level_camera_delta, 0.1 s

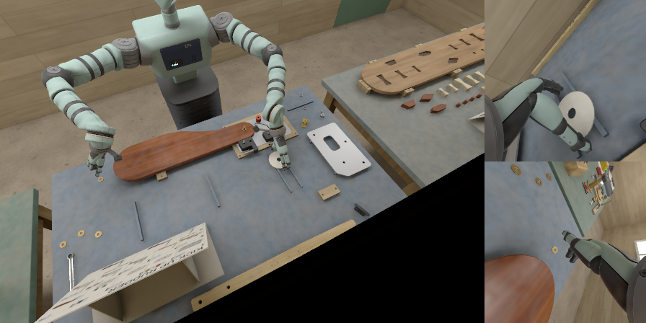R -543 746 457, 3 94 33, -90 17 -40, 0, tips 54 80 67, 20 67 88, 4 71 93. L 135 821 509, 1 100 -4, -41 4 91, 81, tips 13 17 100, 18 -95 101, 4 -95 102. Base. Camera 845, -2 85 52, 100 3 0

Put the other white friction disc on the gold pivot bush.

R500500500t500500500i500500500m500500500 L500509500500500500500t500500500i500499501m500500500 B500500500
